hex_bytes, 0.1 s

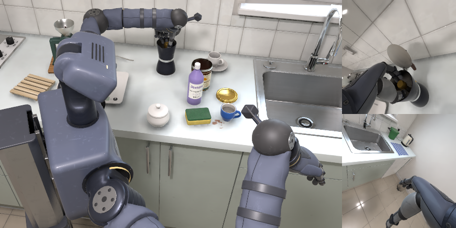R 290 639 470, 0 100 0, 93 0 37, 96, tips 15 -12 123, 21 106 124, 4 106 125, -13 107 122, -28 104 102. L 8 803 1317, -4 99 9, 44 10 -89, 27, tips 15 -26 124, 24 -68 125, 7 -68 125, -10 -41 62, -21 -39 56. Base. Camera 948, 2 68 73, 100 -3 0

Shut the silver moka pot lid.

800800800800800800000800800800800800800800800800800800800800800800800800800800800800B8880080080080080080080080080080180080C800800800800800800
